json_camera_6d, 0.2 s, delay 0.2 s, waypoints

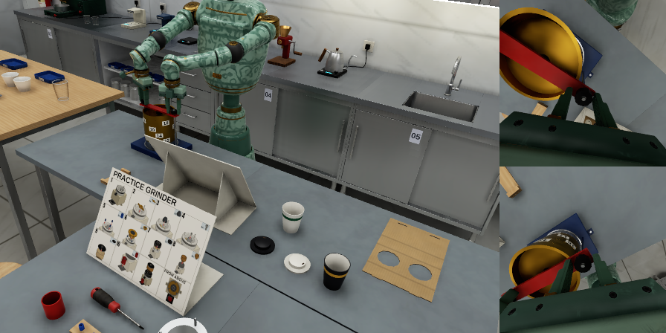R -500 -313 1821, -6 85 52, -64 -43 64, 38. L -344 -251 1738, -5 85 53, 98 15 -13, 38. Base. Camera 939, 5 -85 -52
{"right": {"position": [-0.500, -0.313, 1.821], "rotation": [-0.768, 0.294, -0.569, -0.638, -0.432, 0.638], "gripper": 0.038}, "left": {"position": [-0.344, -0.251, 1.738], "rotation": [0.191, -0.509, 0.839, 0.980, 0.146, -0.134], "gripper": 0.038}, "base": [0.000, 0.000, 0.000]}

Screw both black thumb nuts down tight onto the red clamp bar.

{"right": {"position": [-0.500, -0.313, 1.821], "rotation": [-0.457, 0.439, -0.773, -0.887, -0.281, 0.365], "gripper": 0.000}, "left": {"position": [-0.345, -0.251, 1.738], "rotation": [-0.227, -0.523, 0.821, 0.972, -0.073, 0.223], "gripper": 0.000}, "base": [0.000, 0.000, 0.000]}
